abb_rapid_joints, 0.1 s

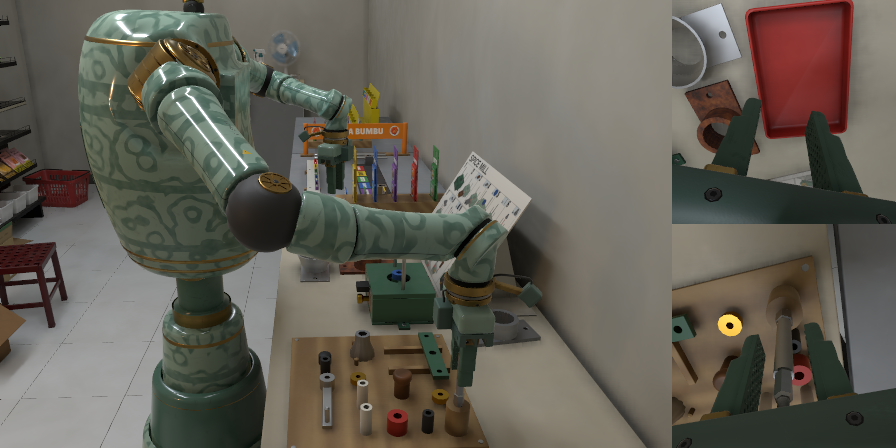R joints 50 57 -61 81 97 -94 -131, 460 -414 936, 0 0 -100, 0 -100 0, 32. L joints 35 75 -53 130 97 -100 53, 307 330 1000, 1 0 -100, 49 87 0, 36. Torso joints 452. Base. Camera 242 -1132 1431, 4 94 -34, 100 -4 0
T_ROB_R: MoveAbsJ [49.6,56.6,-60.5,81.2,97.4,-94.0,-131.2], vmax, fine, tool0;
T_ROB_R: g_MoveTo 32.0;
T_ROB_L: MoveAbsJ [34.8,74.9,-53.3,129.7,97.5,-99.6,52.6], vmax, fine, tool0;
T_ROB_L: g_MoveTo 35.5;
Set_torso [451.8];
Set_base [0.0,0.0,0.0];

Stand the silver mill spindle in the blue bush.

T_ROB_R: MoveAbsJ [49.6,56.5,-60.5,81.1,97.4,-94.0,-131.2], vmax, fine, tool0;
T_ROB_R: g_MoveTo 0.0;
